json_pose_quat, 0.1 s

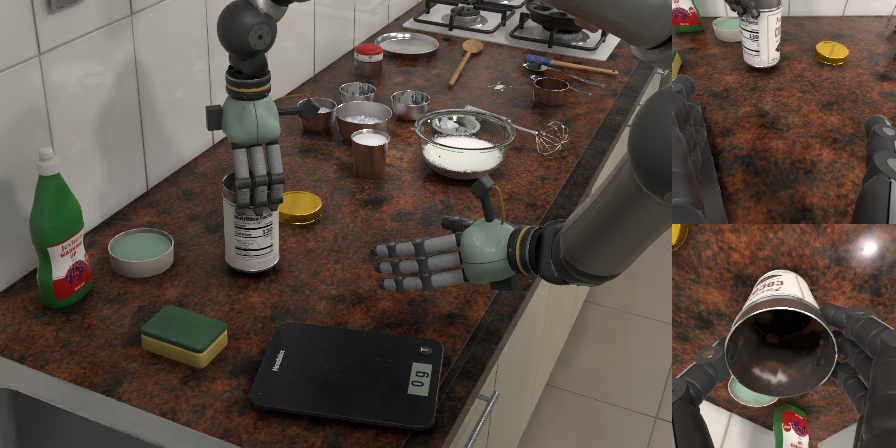R 605 -482 1038, 0 0 -100, 0 100 0, 71, tips 0 -47 145, 23 35 146, 0 42 146, -23 34 146. L 425 -297 1025, 52 -79 -32, -84 -54 -1, 126, tips 0 76 145, 23 -74 147, 0 -74 147, -23 -74 147. Camera 878 650 1657, -29 -82 -50, -95 32 2
{"right": {"position": [0.605, -0.482, 1.038], "rotation": [0.002, 0.001, 1.000, 0.002], "gripper": 0.071, "thumb": [0.000, -0.047, 0.145], "index": [0.023, 0.035, 0.146], "middle": [0.000, 0.042, 0.146], "ring": [-0.023, 0.034, 0.146]}, "left": {"position": [0.425, -0.297, 1.025], "rotation": [0.275, 0.711, -0.392, 0.515], "gripper": 0.126, "thumb": [0.000, 0.076, 0.145], "index": [0.023, -0.074, 0.147], "middle": [0.000, -0.074, 0.147], "ring": [-0.023, -0.074, 0.147]}}

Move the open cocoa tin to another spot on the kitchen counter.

{"right": {"position": [0.581, -0.464, 1.061], "rotation": [0.001, 0.001, 1.000, 0.002], "gripper": 0.056, "thumb": [0.000, -0.012, 0.138], "index": [0.023, 0.015, 0.142], "middle": [0.000, 0.017, 0.142], "ring": [-0.023, 0.016, 0.142]}, "left": {"position": [0.425, -0.297, 1.026]}}
